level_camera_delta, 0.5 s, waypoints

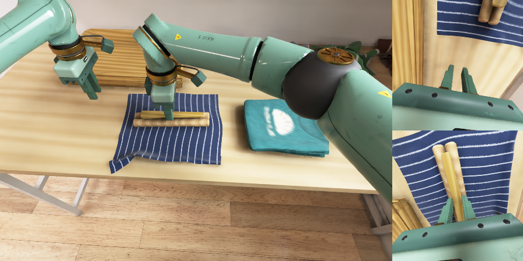R -74 409 357, 0 100 0, 0 0 -100, 22. L -291 383 410, -1 100 0, -5 0 -100, 20. Base. Head 3 54. Camera 1237, 0 81 58, 100 0 0

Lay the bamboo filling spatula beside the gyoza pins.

R500507500500500500496 L500500500 B500500500
